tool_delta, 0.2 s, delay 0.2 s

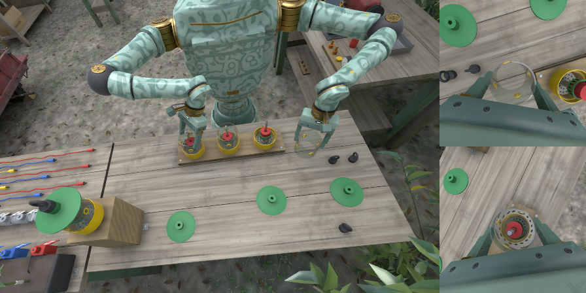R -202 640 422, -35 88 -31, -66 0 75, 82. L 250 663 389, -11 97 -23, -90 0 43, 83. Base. Camera 1581, -11 86 50, 99 12 0

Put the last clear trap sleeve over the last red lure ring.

R500500500500500500498 L524520418500500500497 B500500500
